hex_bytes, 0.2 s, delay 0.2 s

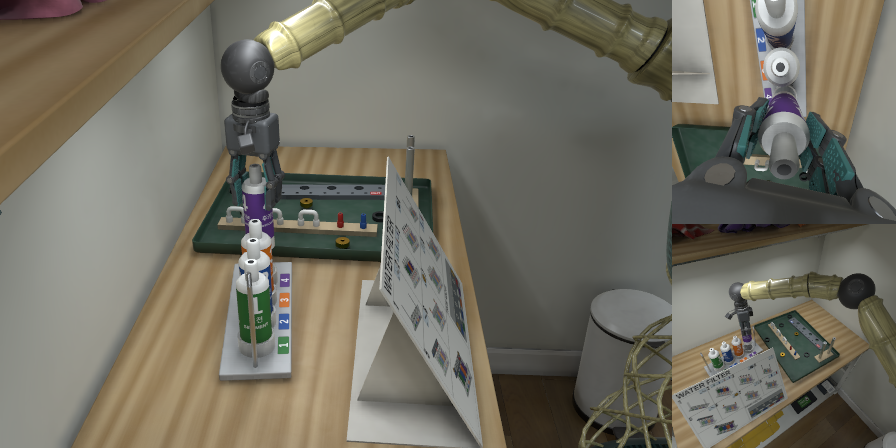R -143 556 1134, 1 100 0, -95 1 32, 50. Base. Camera 1557, 0 48 88, 100 0 0

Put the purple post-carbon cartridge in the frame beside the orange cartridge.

8047FC859800800800A47800800800
